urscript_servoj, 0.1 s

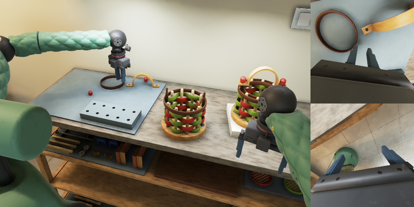R joints 116 83 -87 123 -71 112 -136, 524 -486 139, 0 0 -100, 0 -100 0, 110. L joints 120 45 -112 97 110 -88 38, 800 260 73, -1 0 -100, -16 -99 0, 28. Torso joints 354. Camera -93 -517 718, 70 44 -57, 53 -85 -1
servoj([2.0306, 1.4482, -1.5198, 2.1417, -1.2368, 1.9571, -2.3809]) # right
rq_move(0) # right
servoj([2.0914, 0.7915, -1.9528, 1.6890, 1.9270, -1.5328, 0.6556]) # left
rq_move(190) # left
set_torso([0.354])

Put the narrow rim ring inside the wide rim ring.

servoj([2.0306, 1.4490, -1.5198, 2.1414, -1.2368, 1.9574, -2.3818]) # right
servoj([2.0726, 0.8018, -1.9617, 1.6623, 1.9013, -1.5255, 0.6145]) # left
